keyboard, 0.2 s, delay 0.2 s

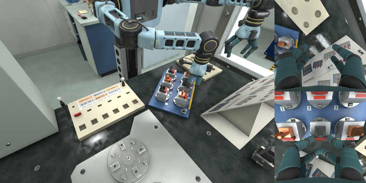R 270 464 504, 1 100 0, 42 0 91, 25, tips 19 -20 130, 19 22 131, -19 5 126, -19 -5 126. L 479 348 597, 0 100 0, 99 0 -11, 60, tips 19 38 131, 19 -38 131, -19 -38 131, -19 38 131. Base. Camera 548, -2 71 70, 100 2 0

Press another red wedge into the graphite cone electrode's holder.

R> f2 s1 x15 thumb 0 -17 7 index 0 24 13 middle 0 11 7 ring 0 -11 7 L> x1
